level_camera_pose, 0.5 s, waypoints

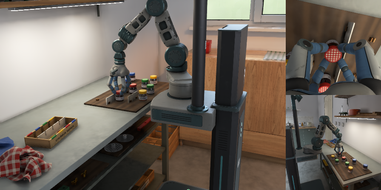R -151 521 1632, -7 100 2, -47 -5 88, 39, tips 0 -30 156, 29 0 156, 0 28 156, -29 0 156. Base. Camera 592, -1 32 95, 100 3 0
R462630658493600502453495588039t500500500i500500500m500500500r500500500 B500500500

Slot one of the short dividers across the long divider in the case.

R466630656493600502453495588024t500510496i483500492m500484492r517500492
